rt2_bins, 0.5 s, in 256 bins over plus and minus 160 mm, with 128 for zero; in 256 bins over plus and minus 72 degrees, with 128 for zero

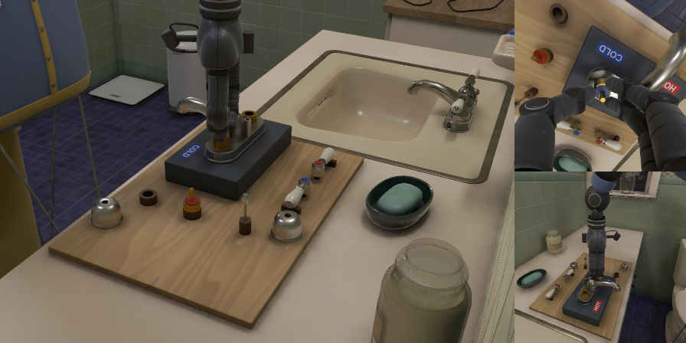R 578 32 112, 0 0 -100, -49 87 0, 11, tips 0 -17 176, 15 16 177, -15 17 178. Camera 1051 -683 543, -42 74 -52, 86 51 3

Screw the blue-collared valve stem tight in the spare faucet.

0 126 128 128 128 128 38 255 128 128 128 128 128 128 128 128 128
